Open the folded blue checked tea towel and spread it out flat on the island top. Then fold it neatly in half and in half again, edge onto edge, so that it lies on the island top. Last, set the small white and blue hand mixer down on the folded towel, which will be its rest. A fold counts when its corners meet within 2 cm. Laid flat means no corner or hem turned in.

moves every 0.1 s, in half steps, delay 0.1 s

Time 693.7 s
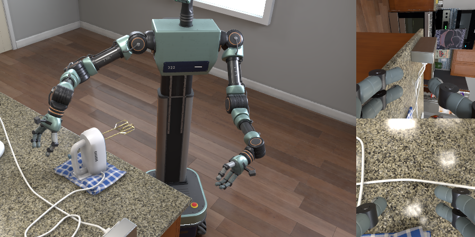C534 R378742538464585461421495561053t500459645i512528647m488529647e395708639 L559757516428524434480403486028t500523645i512478646m488478646e589737633

R507534505502498490500t500512500m500496500
R509536505502498490500t500502500
R509534505502498490500t500509498i500491498m500490498
R509536505502498490500t500503500i500499500m500499500
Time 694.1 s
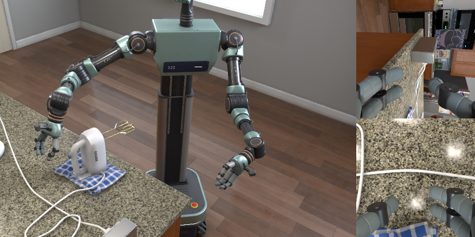C534 R380750538472588462420500560035t500471646i512523647m488524647e396710639 L559757516428524434480403486028t500523645i512478646m488478646e589737633

R509536505502498490500t500510498i500494498m500494498
R510536506504498489500t500501501i500504501m500504501
R511534504502496490500
R511534504502496490500i500504501m500504501
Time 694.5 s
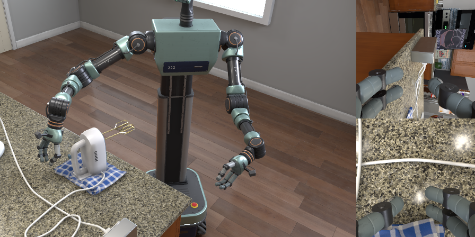C534 R382759539479591464419505559024t500478644i512519646m488519646e398713639 L559757516428524434480403486028t500523645i512478646m488478646e589737633

R512534505502498490500
R511534504502498490500
R511536504502498490500
R512534503501498488500
